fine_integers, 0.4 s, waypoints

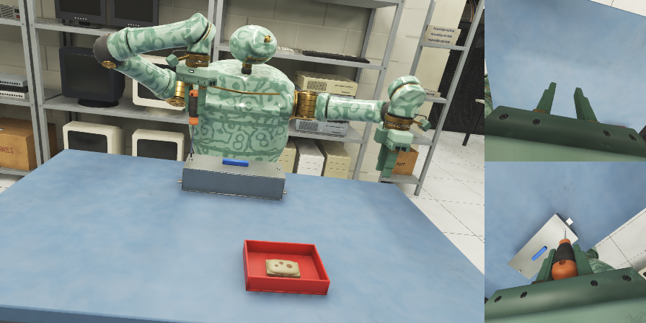R 417 -142 234, 1 1 -100, -49 -87 -1, 31. L 520 399 150, -1 0 -100, 100 -1 -1, 36. Base. Camera 1376 -26 463, -93 4 -36, 0 99 12
41732,-14209,23440,-30284,7999,-73,3145,51975,39939,14984,-22317,-22090,102,3564,0,0,0

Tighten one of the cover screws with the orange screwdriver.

41736,-14415,23517,-30784,-5876,-160,16,51972,39925,14982,-22316,-22089,101,3564,-10,-6,1
